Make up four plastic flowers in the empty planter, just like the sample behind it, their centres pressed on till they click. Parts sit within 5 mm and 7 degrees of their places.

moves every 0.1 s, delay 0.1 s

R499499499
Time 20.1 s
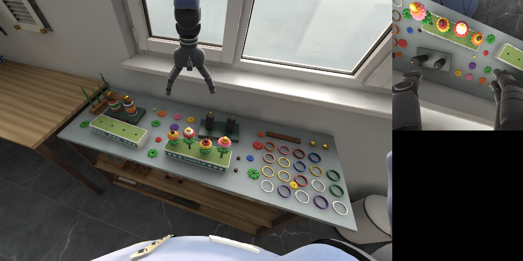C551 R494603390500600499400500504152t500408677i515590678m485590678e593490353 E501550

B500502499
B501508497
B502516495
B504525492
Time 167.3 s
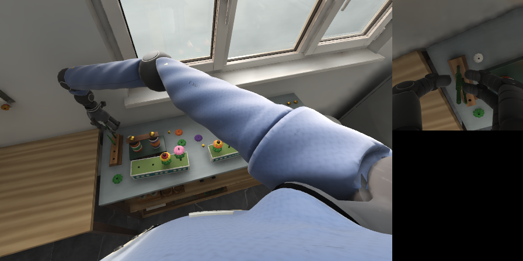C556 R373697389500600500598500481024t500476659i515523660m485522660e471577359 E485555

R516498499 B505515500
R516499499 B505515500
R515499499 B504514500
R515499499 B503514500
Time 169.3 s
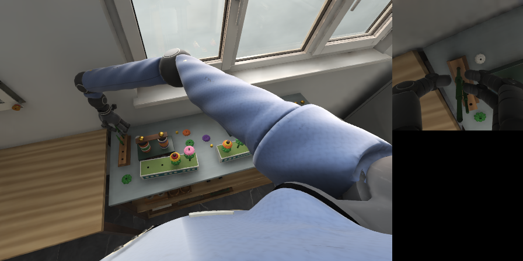C556 R385703389500600500598500481024t500476659i515523660m485522660e485580367 E485555

R501499499
hold
hold
hold
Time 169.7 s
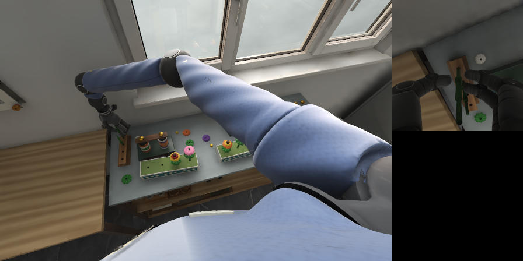C556 R385703389500600500598500481024t500476659i515523660m485522660e485580367 E485555

hold
hold
R500499500t500506500i500495500m500495500
R500499501
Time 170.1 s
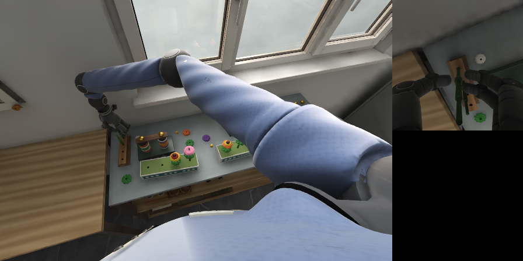C556 R385703389500600500598500481024t500476659i515523660m485522660e485580367 E485555

Ri500495500m500495500
Rt500503500i500495500m500495500
Rt500503500i500495500m500495500
Rt500503500i500495500m500495500
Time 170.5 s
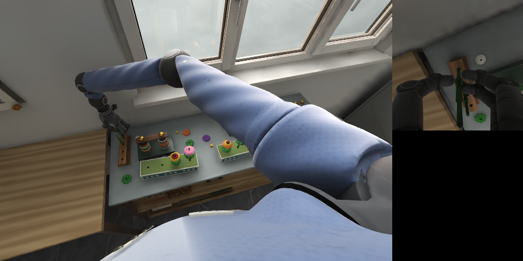C556 R385703389500600500598500481010t500483659i515515660m485515660e484580367 E485555

Rt500504500i500495500m500495500
Rt500499500i500495500m500501500
R500499499i500495500
Rt500501499i500500499m500498499
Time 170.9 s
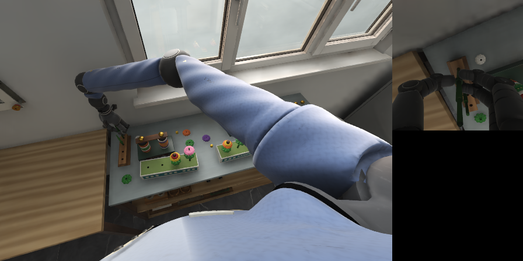C556 R385703389500600500598500481006t500483659i515510660m485514660e484580367 E485555

Rt500504498i500500499m500496499
hold
R500497499t500502499
R500491499
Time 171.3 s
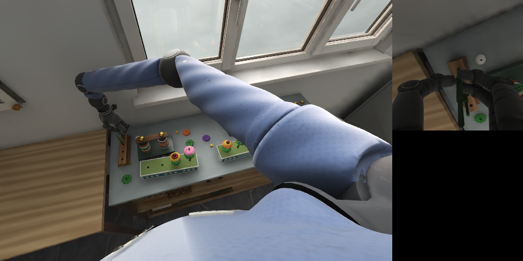C556 R385703389500600500598500481004t500485659i515510659m485513660e484580367 E485555

R500484499
R500480499
R500478499
R500471498e501483504
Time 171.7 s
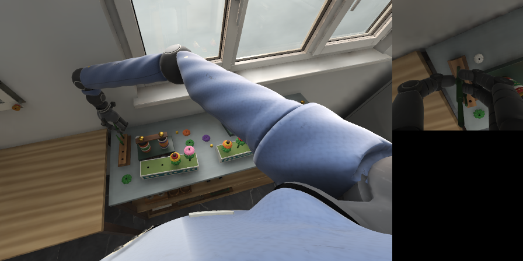C556 R385696389500600500598500481004t500485659i515510659m485513660e486576369 E485555

R502463497e501467507
R505453494t500502499e503447509
R510447491m500497498e506435510
R517446486t500503499i500499500m500496498e513433511
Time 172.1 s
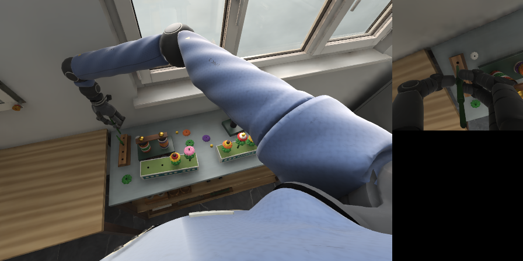C556 R387678387500600501598501481004t500485659i515510659m485513660e489556373 E485555

R525452482e523449512
R529458478499504500500e526459511
R533467476499510500500e527466510
R536477472499515499500e531478511
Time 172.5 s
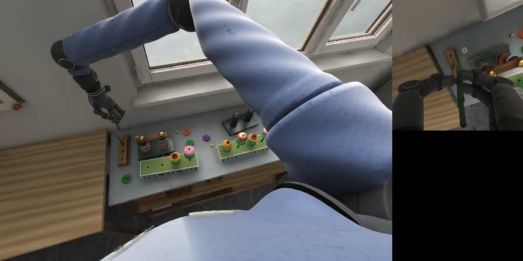C556 R398661379499600501597501475003t500485659i515509659m485513660e500536378 E485555

R539484470499517499500e531482510
R542489467498518499500e532481509
R544493465498517499500e533486509
R546498464499516499500
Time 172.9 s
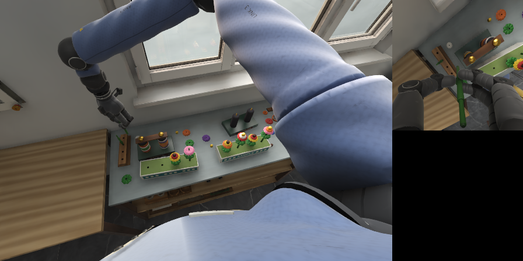C556 R415656366499600501587501452003t500485659i515509659m485513660e514527382 E485555

R545502465499516499500
R543506466499517499500
R541510467499518499500
R537515470499517499500
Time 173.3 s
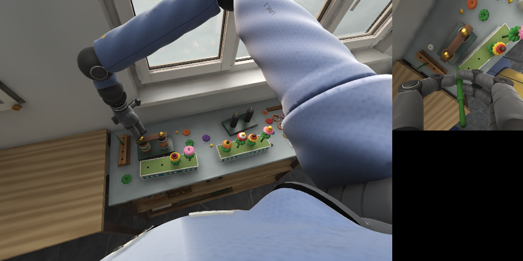C556 R433658352500600501573501432003t500485659i515509659m485513660e526531386 E485555

R534520472499515499500
R531529475e515524505
R528539476499503500500e513530504
R521545482e509533503
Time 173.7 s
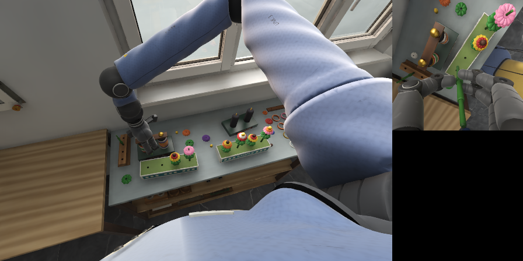C556 R446670342500600500563500423003t500485659i515509659m485513660e533541388 E485555

R514547488
R506537494
R502527497
R500513499
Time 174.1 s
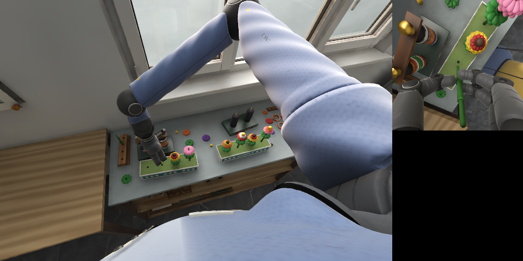C556 R450686338500600500563500422003t500485659i515509659m485513660e533553388 E485555

R500504498
R500499499501500500500
hold
hold
